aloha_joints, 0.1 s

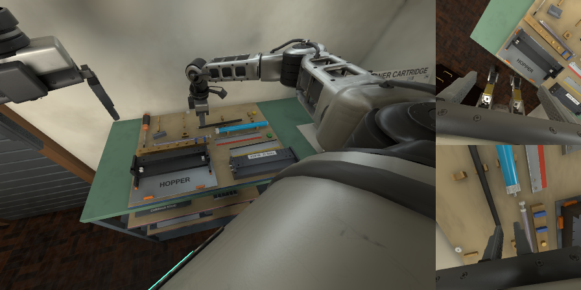R joints 81 46 -94 79 -94 77 -30, 513 -280 77, 0 2 -100, -89 45 1, 20. L joints 106 21 -82 96 -74 101 -102, 402 38 317, 0 0 -100, 0 -100 0, 110. Torso joints 470. Base. Head -38 51. Camera 100 -46 497, 50 -38 -78, -61 -79 0
[1.842, 0.361, -1.433, 1.675, -1.289, 1.771, -1.781, 1.00, 1.407, 0.805, -1.643, 1.381, -1.634, 1.350, -0.518, 0.18, 0.470, 0.000, 0.000, 0.000, -0.656, 0.894]

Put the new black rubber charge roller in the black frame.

[1.842, 0.361, -1.433, 1.676, -1.289, 1.771, -1.780, 1.00, 1.408, 0.789, -1.662, 1.274, -1.651, 1.385, -0.603, 0.18, 0.470, 0.000, 0.000, 0.000, -0.655, 0.894]
